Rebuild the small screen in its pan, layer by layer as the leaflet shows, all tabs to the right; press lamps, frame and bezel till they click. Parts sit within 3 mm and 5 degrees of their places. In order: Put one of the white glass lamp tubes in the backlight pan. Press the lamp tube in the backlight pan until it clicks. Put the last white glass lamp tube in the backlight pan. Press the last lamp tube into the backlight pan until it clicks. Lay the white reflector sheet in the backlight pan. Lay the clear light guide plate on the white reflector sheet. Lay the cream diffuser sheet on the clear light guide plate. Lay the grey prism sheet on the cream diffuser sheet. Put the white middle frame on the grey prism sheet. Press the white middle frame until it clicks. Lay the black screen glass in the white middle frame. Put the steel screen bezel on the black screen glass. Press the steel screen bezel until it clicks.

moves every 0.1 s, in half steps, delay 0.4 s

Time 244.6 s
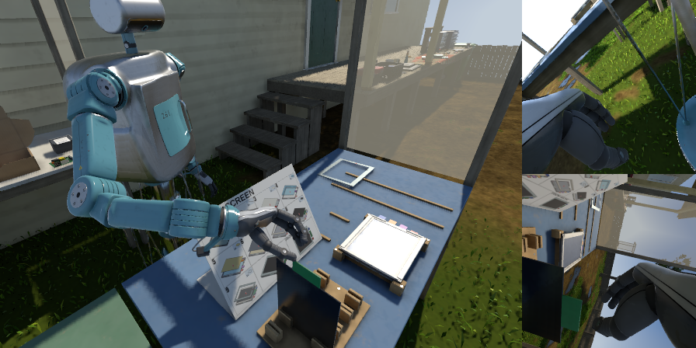C530 R518605350576551460553486584026t515526624i521567625m504567625e408586379 L420706555500600500406500535040t515481625i521425625m504425626e370596590

R507522495
hold
hold
Rt500504500i500498500m500498500
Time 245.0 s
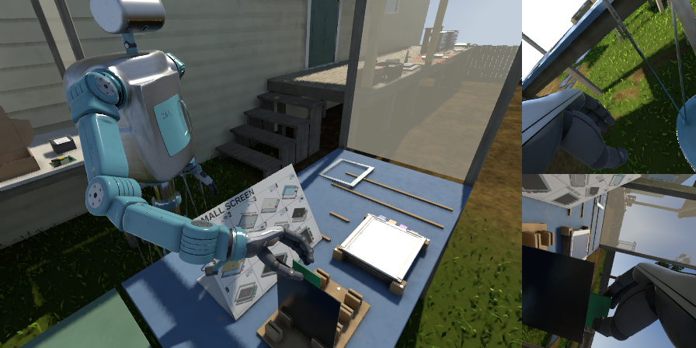C530 R521615347577550460553485583026t515526624i521567625m504567625e414587383 L420706555500600500406500535040t515481625i521425625m504425626e370596590

Rt500506500i500495500m500496500
Rt500506500m500496500
Rt500505500i500495500m500496500
Rt500505500i500495500m500496500
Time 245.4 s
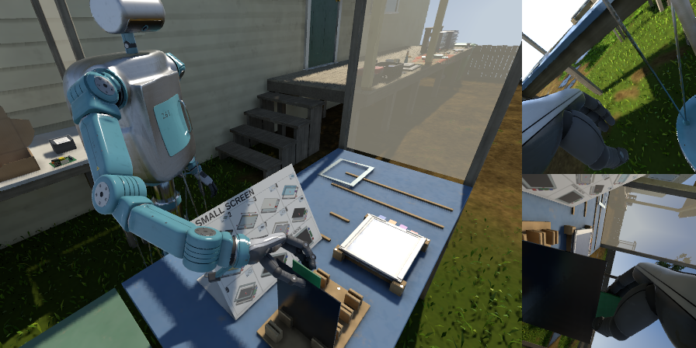C530 R521617346576550460553485583025t515527625i521567625m504567625e415587383 L420706555500600500406500535040t515481625i521425625m504425626e370596590

Rt500505500i500495500m500495500
Rt500505500i500495500m500495500
Rt500505500i500495500m500495500
Rt500505500i500495500m500495500
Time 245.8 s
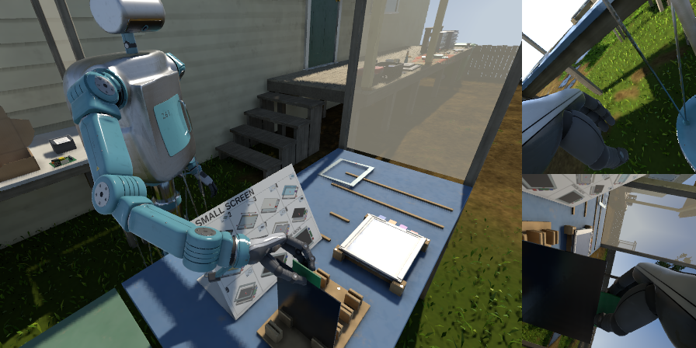C530 R521617346576550460553485583012t515534625i521560625m504562625e414587383 L420706555500600500406500535040t515481625i521425625m504425626e370596590

Rt500505500i500494500m500495500
Rt500501500i500499500m500495500
Rt500509497i500494498m500498499
Rt502524489i499485492m500495496
